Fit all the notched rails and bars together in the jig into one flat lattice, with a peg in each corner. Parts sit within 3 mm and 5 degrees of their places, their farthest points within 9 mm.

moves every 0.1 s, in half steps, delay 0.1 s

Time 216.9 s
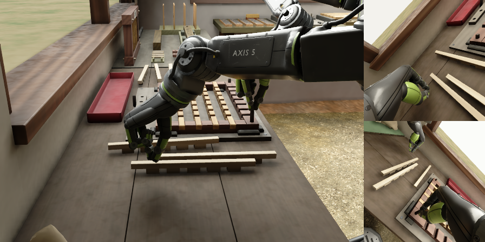C521 R543577478501600500402501479000t515539625i517550625m506544570r490541562l479540556e563502556 L485581420502600501595499470000t514462623i519451625m506456568r490459560l479460555e561519359

R508524505t501510497i501492497r500500499
R506532506t501511497m500500499 Lt501496499
R506528506
Rr500501499l500500499
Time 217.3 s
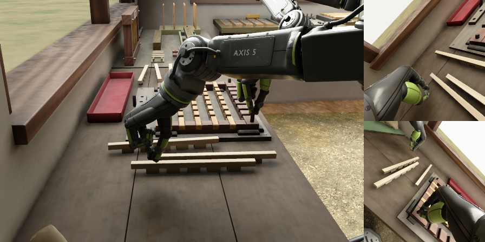C521 R543580478500600499402500479000t515539625i517550625m506544569r490541561l479540555e562504556 L485581420502600501595499470000t514462623i519451625m506456568r490459560l479460555e561519359

Rm500500499
hold
hold
R507512504
hold
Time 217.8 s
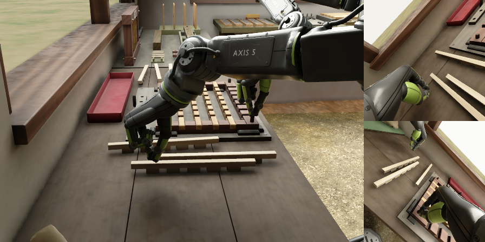C521 R544581478500600499402500479000t515540625i517550625m506544567r490542560l478540554e562505556 L485581420502600501595499470000t514462623i519451625m506456568r490459560l479460555e561519359

R507516504
R507520504 Li500498500
R507522504
R507522504
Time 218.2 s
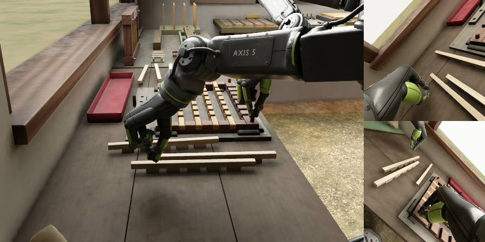C521 R544582478500600499402500479000t514539625i517550625m506544567r490542560l478540554e562506556 L485581420502600501595499470000t514462623i519451625m506456568r490459560l479460555e561519359

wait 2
Li500498500
Lt501497499i500498500
Li500498500
hold
Lt500497499
R507512504 L502490501
R505500503501500498500 L505480503
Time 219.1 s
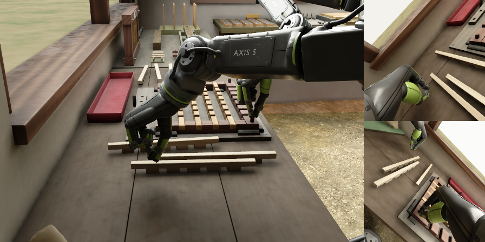C521 R544582478499600499402499479000t514539625i517550625m506544567r490542560l478540554e562506556 L485581420502600501595499470000t514462623i519451625m506456568r490459560l479460555e561519359

R503476502500500500500 L518468509
R502454501499500502500e508468503 L534460514
R502452501t501510497i501492497 L546464517
R503466499t502511496i502491496m500500499r500500499l500501499 L550472517
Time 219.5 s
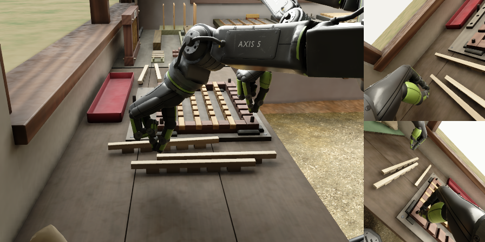C521 R543577478500600499402499479000t514540625i517550625m506544567r490542560l478540554e563503556 L488576421502600501595499470000t514462623i519451625m506456568r490459560l479460555e563518357

R502484501t502512496i502489496m500501498r500500498 L540486515
Rt502513495i502488495m500500497r499501497l500501498 L524492510
R502498501m500500497 L513496506
Rm500501498r500501498l500501498
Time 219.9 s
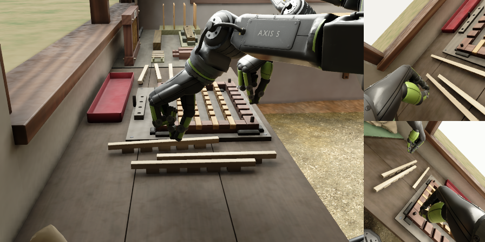C521 R543573478499600499402499479000t515541624i517551625m506544565r490542558l478541553e564500557 L496572424501600501595499470000t514462623i519451625m506456568r490459560l479460555e566518356

Rt501505499i501495499m500501498r500501498
Rt501504499i501496499m500500501r500500501l501500500
Rt501504498i501496499m500499503r500499502l501499502 B500500501
Rr500499503l501498503 B500498508
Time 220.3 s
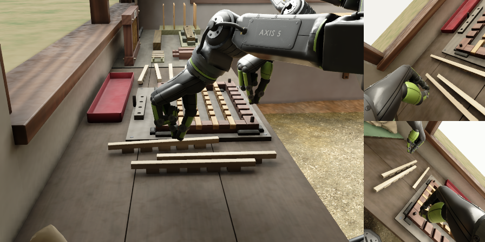C521 R544573478499600499402499479000t514541625i517552626m506545564r490543557l478542551e564500557 L497572424502600501595499470000t514462623i519451625m506456568r490459560l479460555e566518356

Rm500500503r500499502 B500496521
Rm500500502r500499502 B500493536
Ri501497499l500500501 B500490549
B501487560
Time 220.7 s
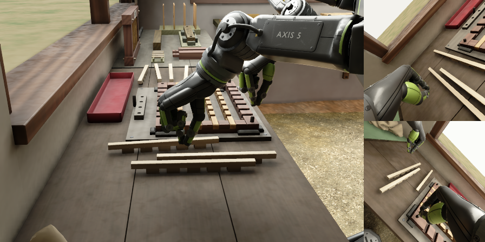C521 R544573473500600499404499472000t515540624i517551626m506544567r490541560l479540554e560500555 L502572416502600501597499478000t514462623i519451625m506456568r490459560l479460555e573518354

Rt501504499 B501486568
R501498503i500498499 B501485572
Rt500504499i500499500m500500501r500500501l501500501 B501485572
Rt500503499i500501500m500500502 B501485570
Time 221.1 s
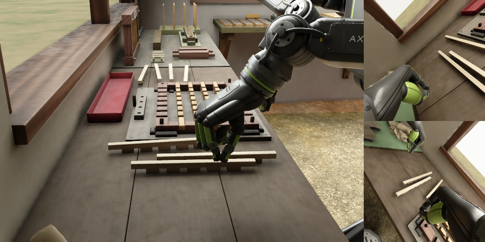C521 R548573462500600499412499453000t515539624i518549625m506544568r490541560l478540555e547500545 L518572398501600501600499498000t514462623i519451625m506456568r490459560l479460555e600518351

Rm500500503r500500502l501499502 B501487566
Rt500504498i500500499 B501489557
Rt501503499i500501500 Lt501496499 B500491546
Rt501504499i500501500r500500501 B500493532
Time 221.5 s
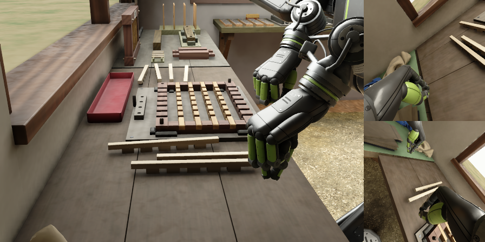C521 R553573453500600499422499437000t514538624i518549625m506544571r490541562l479539557e536500533 L535572383501600501599499517000t514462623i519451625m506456568r490459560l479460555e626518353

Rt501505499i500500499 B500496517
Rm500500499r500500499
Rt500504498i500501500r500500499
Rm500499500
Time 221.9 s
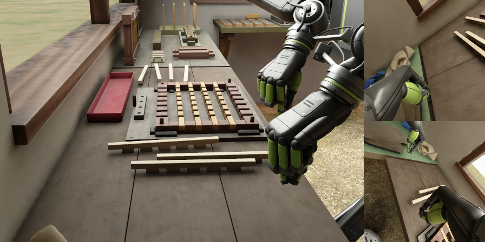C521 R554573451500600499425499434000t515538625i518549625m506544570r490541563l479539557e533500529 L540572381501600502598499521000t514461623i519451625m506456568r490459560l479460555e634518355

Rr500500501 Li500499500
Rt500505499i500500499r499500500l500501499
Rm500500499r500500499
Ri500501500m500501498l500501499
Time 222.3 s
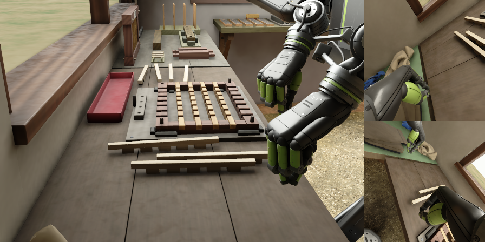C521 R554573451500600499425499434000t514538624i518548625m506543571r490541563l479540556e533500529 L540572381501600502598499521000t514462623i519451625m506456568r490459560l479460555e634518355

Rt501505498r500500499l500500499 Lt501497499
Rt501504498i500502500
hold
Rt500505498 Li500498500
R495498508t500502499i500504501m500500501r500500501l501500501
R485498517t500495500i499512502m500499503r500500502l500500502
R465498533t500488500i499519501m500499505r500500503
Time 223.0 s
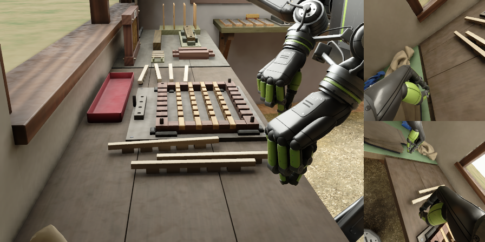C521 R554573451500600499425499434000t514538624i518549625m506544569r490541561l478540556e533500530 L540572381501600502598499521000t514462623i519451625m506456568r490459560l479460555e634518355

R445500550i497521502l500500502
R429500564i498512499r500500502
R422500572i499503499r500500502l500500501e507498599
R418498574t500500501i499499499l500500501e514496598
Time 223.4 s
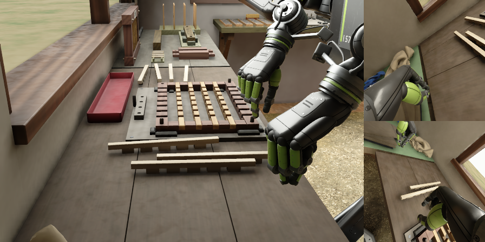C521 R542573460500600499425499434014t514527624i516569627m506543574r490541564l478540558e532501545 L540572381501600502598499521000t514462623i519451625m506456568r490459560l479460555e634518355

R418498574r500499501e520498593
R418500574t500501501
R418500574t501501500l501499501 Lt500497499
R417500573501500498500t501501500
